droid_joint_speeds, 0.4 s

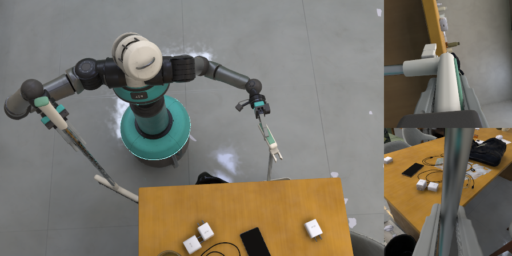R joints 95 63 -30 118 -79 85 24, 367 -155 1130, 70 57 -43, 63 -77 -1, 18. L joints -33 9 69 115 113 -48 15, 246 500 783, 99 12 4, -3 -9 100, 26. Torso joints 25. Camera 850 248 2473, -36 -3 -93, 4 100 -4

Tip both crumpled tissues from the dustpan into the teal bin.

[-0.21, 0.26, 0.10, -0.29, 0.12, 0.03, -0.49, 1.00, 0.03, 0.30, 0.19, -0.47, 0.22, -0.22, 0.03, 1.00, 0.000]
